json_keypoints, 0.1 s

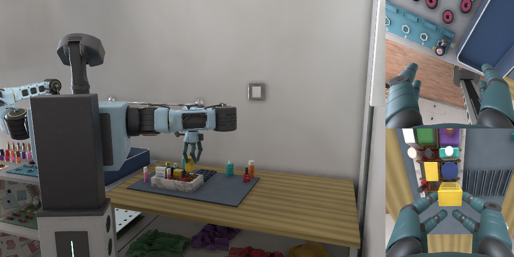R 366 -389 134, -1 0 -100, 90 -43 0, 35, tips 19 -25 131, 19 26 131, -19 12 127, -19 -12 128. L 508 285 254, 0 0 -100, 0 -100 0, 112, tips 19 66 131, 19 -66 131, -19 -66 131, -19 66 131. Base. Camera -1180 -402 599, 98 1 -20, 0 -100 -2
{"right": {"points": [366.5, -389.0, 254.4, 341.1, -377.4, 134.5, 390.4, -400.9, 134.2], "thumb": [19.0, -24.6, 131.1], "index": [18.6, 26.2, 131.2], "middle": [-18.6, 12.1, 127.5], "ring": [-18.6, -12.3, 127.6]}, "left": {"points": [508.5, 285.2, 374.1, 508.2, 219.4, 254.1, 508.3, 351.1, 254.1], "thumb": [18.6, 66.1, 131.0], "index": [18.6, -66.1, 131.0], "middle": [-18.6, -66.1, 131.0], "ring": [-18.6, 66.1, 131.0]}, "base": [0.0, 0.0, 0.000]}

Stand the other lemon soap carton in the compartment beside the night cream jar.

{"right": {"points": [365.7, -390.2, 251.6, 348.0, -381.3, 131.6, 383.8, -398.4, 131.6], "thumb": [19.0, -15.4, 128.7], "index": [18.6, 11.6, 127.1], "middle": [-18.6, 12.1, 127.7], "ring": [-18.6, -12.4, 127.8]}, "left": {"points": [508.6, 285.1, 373.9, 508.5, 219.2, 253.9, 508.5, 350.9, 253.9]}, "base": [0.0, -0.1, 0.000]}
